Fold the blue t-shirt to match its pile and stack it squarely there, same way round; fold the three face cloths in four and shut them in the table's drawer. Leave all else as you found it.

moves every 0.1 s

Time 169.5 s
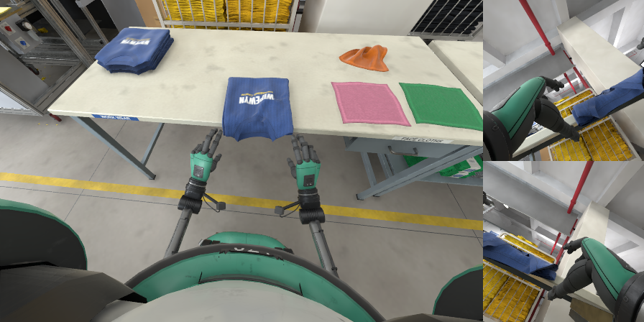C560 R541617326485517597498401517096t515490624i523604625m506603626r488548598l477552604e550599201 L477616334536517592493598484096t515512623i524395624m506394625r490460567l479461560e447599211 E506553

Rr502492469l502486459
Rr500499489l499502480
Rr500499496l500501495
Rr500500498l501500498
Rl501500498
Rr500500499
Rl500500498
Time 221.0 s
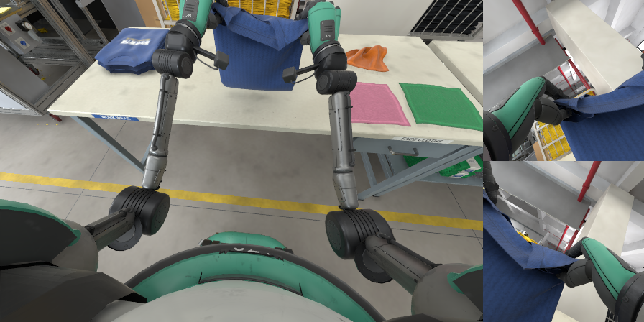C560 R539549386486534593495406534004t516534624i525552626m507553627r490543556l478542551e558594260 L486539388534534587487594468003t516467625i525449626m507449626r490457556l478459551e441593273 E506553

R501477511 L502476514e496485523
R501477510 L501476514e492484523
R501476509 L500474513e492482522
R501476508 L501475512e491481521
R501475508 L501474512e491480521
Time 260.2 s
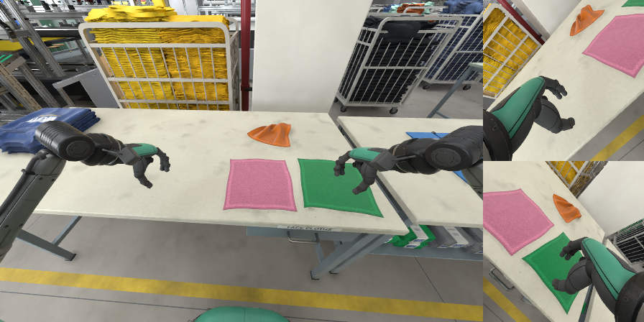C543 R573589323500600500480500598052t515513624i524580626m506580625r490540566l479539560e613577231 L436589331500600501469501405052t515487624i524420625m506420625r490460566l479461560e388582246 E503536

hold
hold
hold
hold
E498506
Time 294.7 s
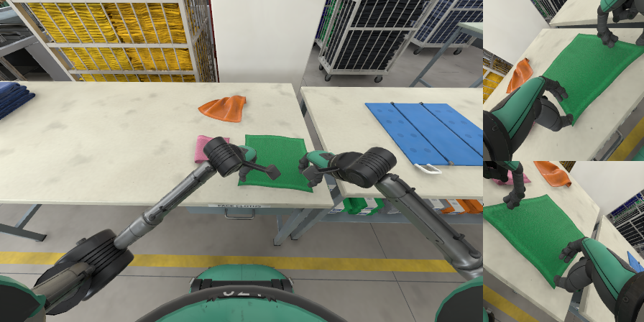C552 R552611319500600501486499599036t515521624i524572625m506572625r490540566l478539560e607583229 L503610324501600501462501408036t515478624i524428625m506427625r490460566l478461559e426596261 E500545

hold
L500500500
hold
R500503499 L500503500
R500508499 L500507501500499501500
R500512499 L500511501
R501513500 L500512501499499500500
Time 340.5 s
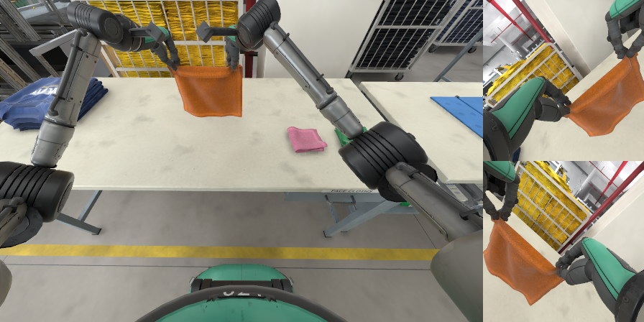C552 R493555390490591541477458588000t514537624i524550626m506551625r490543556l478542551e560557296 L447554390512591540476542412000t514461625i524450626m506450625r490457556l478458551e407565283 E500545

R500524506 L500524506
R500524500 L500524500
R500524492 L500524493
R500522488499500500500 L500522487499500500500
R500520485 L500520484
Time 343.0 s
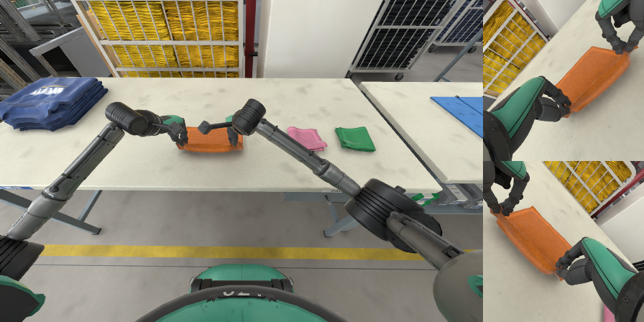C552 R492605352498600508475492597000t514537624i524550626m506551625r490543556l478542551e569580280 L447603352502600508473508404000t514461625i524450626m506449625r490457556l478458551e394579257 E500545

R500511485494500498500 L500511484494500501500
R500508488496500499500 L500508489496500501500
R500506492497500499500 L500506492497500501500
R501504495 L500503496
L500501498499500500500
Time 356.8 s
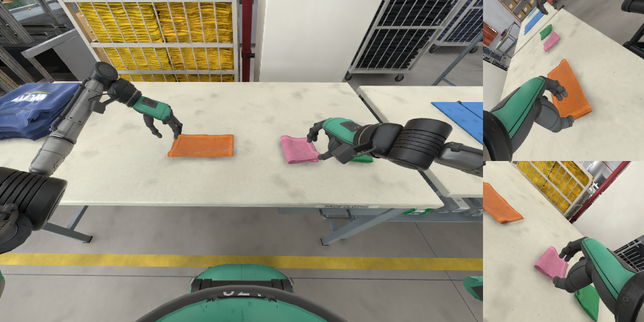C552 R554587328493597525476474594042t515518624i524575626m506576625r490540566l478539559e626537235 L433599358500600500400500498042t515482624i524424625m506425625r490460566l478461560e403565280 E500545

B517488500
hold
hold
hold
hold
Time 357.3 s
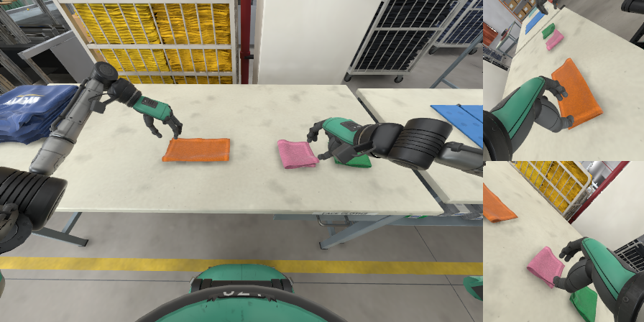C552 R554587328493597525476474593042t515518624i524575626m506576625r490540566l478539559e626537237 L433599359500600500400500498042t515482624i524424625m506425625r490460566l478461560e404565281 E500545

hold
hold
hold
hold
hold
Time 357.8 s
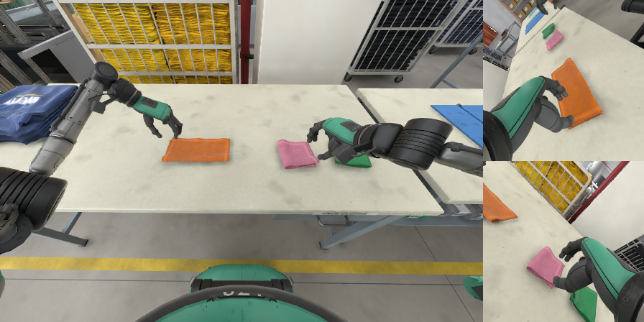C552 R554587328493597525476474593042t515518624i524575626m506576625r490540566l478539559e626537236 L433599359500600500400500498042t515482624i524424625m506425625r490460566l478461560e403565281 E500545

R500499500
R500500500
L501501500
L501503500
L502506500
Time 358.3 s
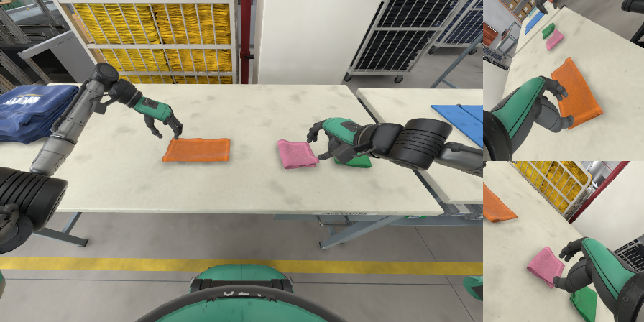C552 R554587328493597525476474593042t515518624i524575626m506576625r490540566l478539559e626537236 L433600359500600500400500498042t515482624i524424625m506425625r490460566l478461560e403566281 E500545

L502509499500501500500
L503512499500501499500
L503515500500501499500
L503516500
L502516500
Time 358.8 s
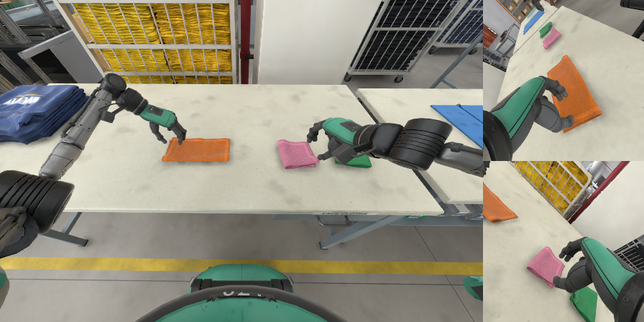C552 R554587328493597525476474593042t515518624i524575626m506576625r490540566l478539559e626537236 L435607358501600500400501499042t515482624i524424625m506425625r490460566l478461560e405568280 E500545

L501515500
L501513500
L501510500
L501508499
hold
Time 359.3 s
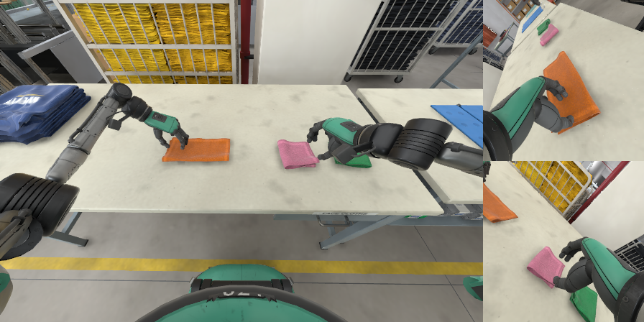C552 R554587328493597525476474593042t515518624i524575626m506576625r490540566l478539559e626537236 L435613358501600500400501499042t515482624i524424625m506425625r490460566l478461560e406570280 E500545

L500501500
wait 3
L500501500
L500502500
L500503500
L500503500
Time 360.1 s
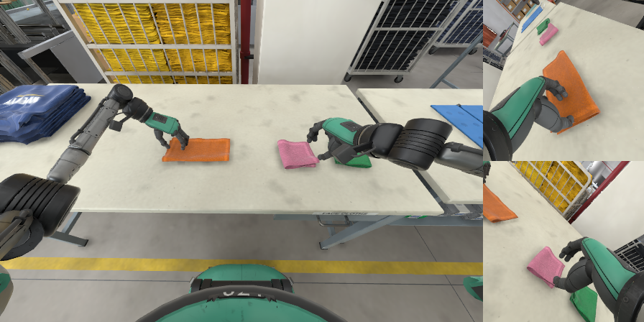C552 R554587328493597525476474593042t515518624i524575626m506576625r490540566l478539559e626537236 L435614359501600500400501499042t515482624i524424625m506425625r490460566l478461560e406570280 E500545

L500503499
L500503499
L500503500
L500504500
L500503500
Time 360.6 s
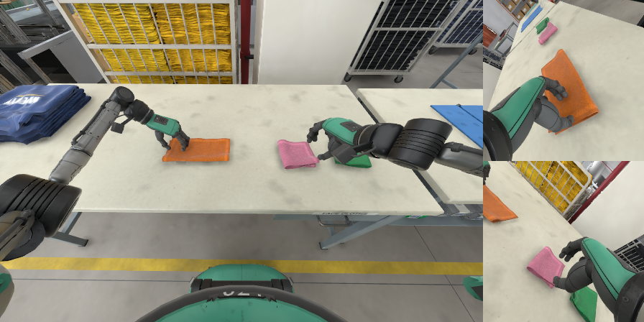C552 R554587328493597525476474593042t515518624i524575626m506576625r490540566l478539559e626537236 L435616359501600500400501499042t515482624i524424625m506425625r490460566l478461560e407570280 E500545

L500503499
L500504500i500501500
hold
Lt500499501m500500501
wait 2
Lt499499500i499500500
Lt499498499m500501500
Lt500493499i500505500m500505500
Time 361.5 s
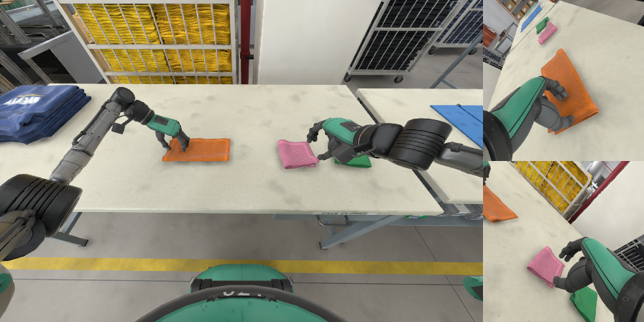C552 R554587328493597525476474593042t515518624i524575626m506576625r490540566l478539559e626537237 L435616359501600500400501499041t515482625i523425625m507425625r490460566l478461560e407570280 E500545

Lt500494500i500504500
L499503499i500504500m500505500
Lt500496500i500505500m500505500
Lt500495500m500505500
Lt500495500i500504500m500505500
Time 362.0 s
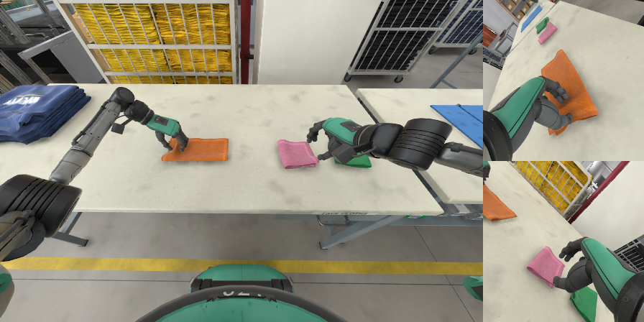C552 R554587328493597525476474593042t515518624i524575626m506576625r490540566l478539559e626537236 L435616359501600500400501499029t515476625i524432625m507433625r490460566l478461560e407570280 E500545

Lt500495500i500505500m500505500
L500504500t500494500m500505500
Lt500494500i500505500m500505500
Lt500494500i500505500m500505500
Lt500494500i500505500m500505500
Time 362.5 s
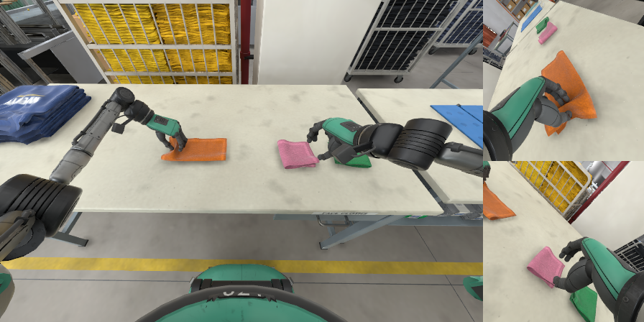C552 R554587328493597525476474593042t515518624i524575626m506576625r490540566l478539559e626537237 L435616359501600500400501499016t515470625i524438625m507439626r490460566l478461560e407570280 E500545

L500503499t500493500i500505500m500506500
Lt500493499i500505500m500506500
L499504499t500492499i500505500m500506499
Lt500496499i500506500m500507499
Li500506500m499507499
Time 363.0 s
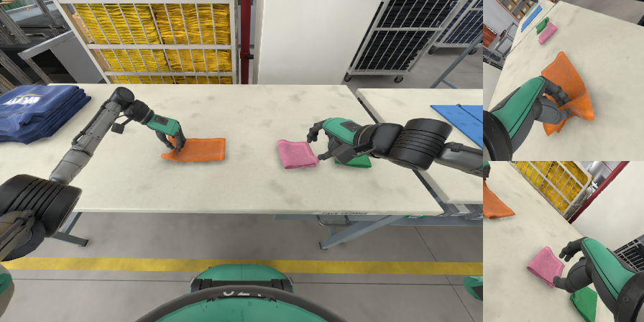C552 R554587328493597525476474593042t515518624i524575626m506576625r490540566l478539559e626537236 L435616359501600500400501499007t515467626i524444626m507445626r490460566l478461560e407570280 E500545

Li500507499m499502499
L499504499i499508498
Lt502482495i498508497m499509496r500500499l501500499
L499503500t503471489i496512494m499515493r500500497l501500497
Lt505463483i495516492m498518490
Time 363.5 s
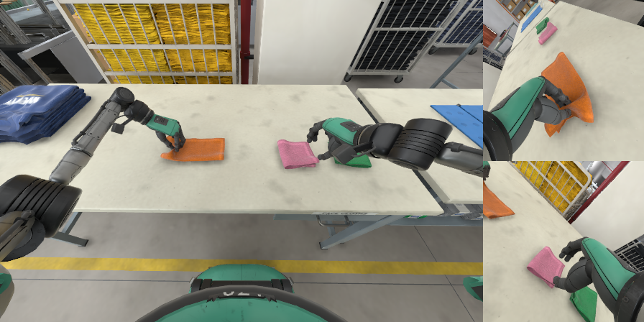C552 R554587328493597525476474593042t515518624i524575626m506576625r490540566l478539559e626537236 L435616359501600500400501499003t515466625i525449626m507447626r490460565l479461558e407570280 E500545

L499504500m498518490r500500497l501500497
Lm496517490r500500497l501500497
Li499517492
Lr500500497l500500498
R500500501 Lr500499497l500500498
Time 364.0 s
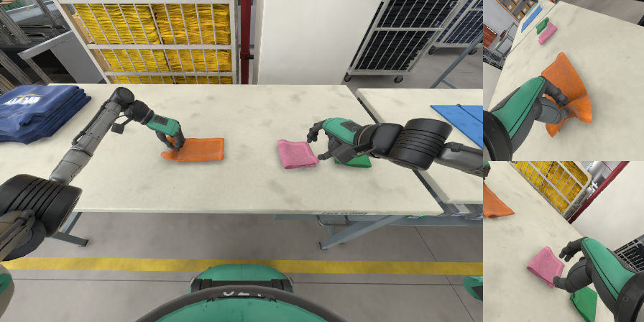C552 R554587328493597525476474593042t515518624i524575626m506576625r490540566l478539559e626537236 L435616359501600500400501499001t515465625i522449625m507448626r490460560l479461554e407570280 E500545

hold
Lr500499498l500499498
L500500500500500500500
L500499500r499499498
L500498499499500501500m497517490l500499499
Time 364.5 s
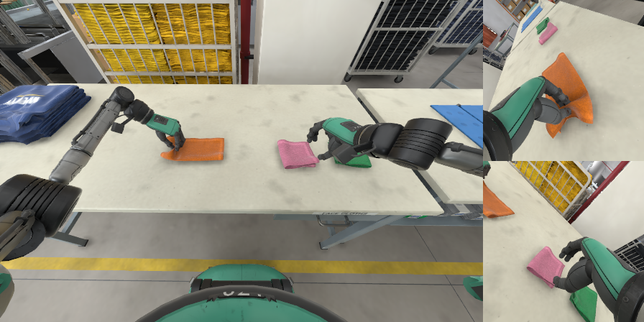C552 R554587328493597525476474593042t515518624i524575626m506576625r490540566l478539559e626537236 L436615359501600501400501499001t516464625i524449625m507448626r490459557l479460552e407570280 E500545

L501493499499500502500r500499499
L502487499500500503500r500498499l500499499
L504481500500500503500t504465483
L506478500500500503500l500499500
L510477500500500504500
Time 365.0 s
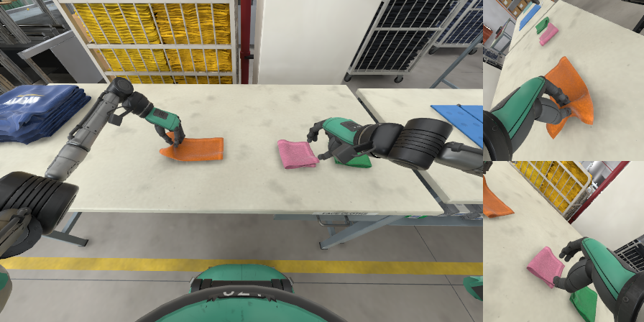C552 R554587328493597525476474593042t515518624i524575626m506576625r490540566l478539559e626537236 L437608359497600500400497499001t516464625i524449625m508448626r490457556l478459551e406569281 E500545

L513479500500500504500
L517480501500501504500
L519483501499501503500
L522487500500500504500
L523490500500500504500
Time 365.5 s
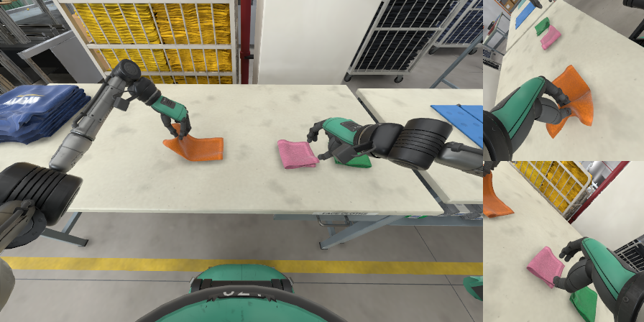C552 R554587328493597525476474593042t515518624i524575626m506576625r490540566l478539559e626537236 L445599359490599500401490500001t516465625i524449625m508448626r490457556l478458551e408566284 E500545

L524494500500500504500
L525497500500500504500
L526502500500500504500
L525505500500500504500
L522510500500500504500
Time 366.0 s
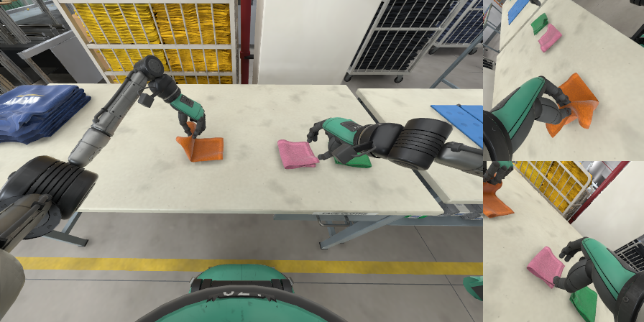C552 R554587328493597525476474593042t515518624i524575626m506576625r490540566l478539559e626537236 L458599359482598500402482500001t516465625i524450625m508448626r490457556l478458551e414566287 E500545

L520514500500500504500
L515518500500500504500
L511518500500500504500
L506516500500500504500
L503512500
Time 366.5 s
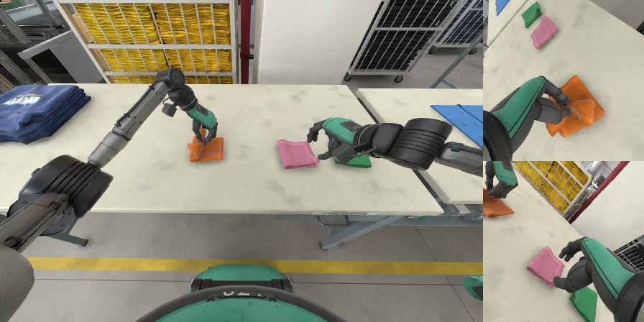C552 R554587328493597525476474593042t515518624i524575626m506576625r490540566l478539559e626537236 L465607359475597499403475500001t516465625i524450625m508448626r490457556l478458551e420568288 E500545

L501507499500500501500
hold
hold
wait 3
L499500500
hold
